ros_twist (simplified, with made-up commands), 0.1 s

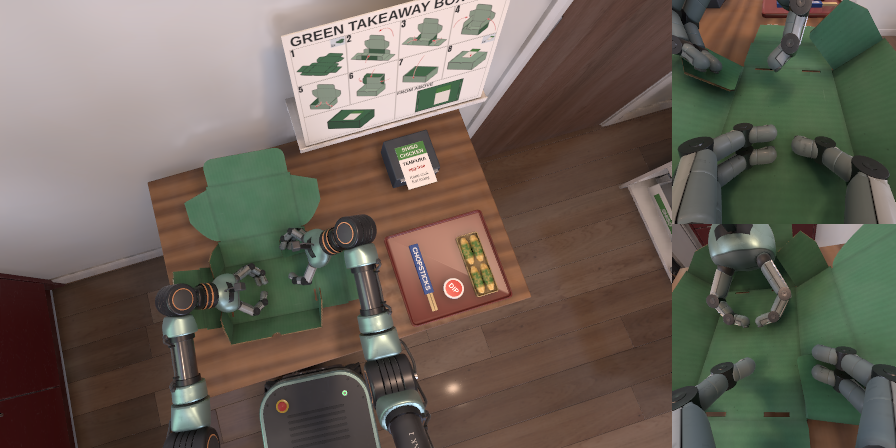R 579 -53 47, -5 71 -71, 100 2 -5, 57, tips 0 -38 136, 12 36 137, -12 36 137. L 529 18 13, 1 -74 -67, -100 0 -2, 14, tips 0 16 130, 12 -15 130, -12 -14 129. Base. Camera 418 -143 1147, 21 -4 -98, -20 -98 0

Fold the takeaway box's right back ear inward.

right_twist: {linear: {x: 0.000, y: 0.000, z: 0.000}, angular: {x: 0.00, y: 0.00, z: 0.00}}
right_gripper: {position: 0.058}
right_thumb: {thumb_x: 0.000, thumb_y: 0.000, thumb_z: 0.000}
right_index: {index_x: 0.000, index_y: 0.000, index_z: 0.000}
right_middle: {middle_x: 0.000, middle_y: 0.000, middle_z: 0.000}
left_twist: {linear: {x: 0.000, y: 0.000, z: 0.000}, angular: {x: 0.00, y: 0.00, z: 0.00}}
left_gripper: {position: 0.025}
left_thumb: {thumb_x: 0.000, thumb_y: 0.000, thumb_z: 0.000}
left_index: {index_x: 0.000, index_y: 0.000, index_z: 0.000}
left_middle: {middle_x: 0.000, middle_y: 0.000, middle_z: 0.000}
cmd_vel: {linear: {x: 0.000, y: 0.000}, angular: {z: 0.00}}
